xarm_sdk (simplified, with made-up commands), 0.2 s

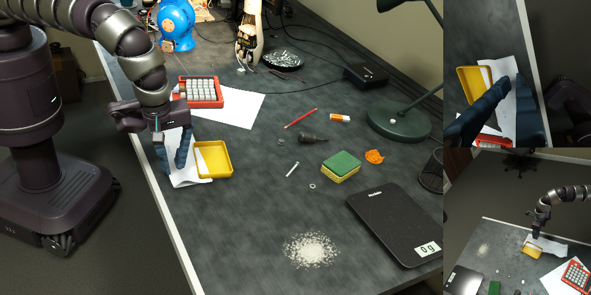R 734 -224 21, 11 9 -99, -77 -62 -14, 16. Camera 1069 -870 713, -23 73 -65, 93 36 8
arm.set_servo_cartesian([734.0, -223.9, 21.3, -171.8, -0.3, -51.4])
arm.set_gripper_position(117)

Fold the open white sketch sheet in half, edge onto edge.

arm.set_servo_cartesian([732.6, -225.3, 13.5, -171.6, -0.4, -51.4])
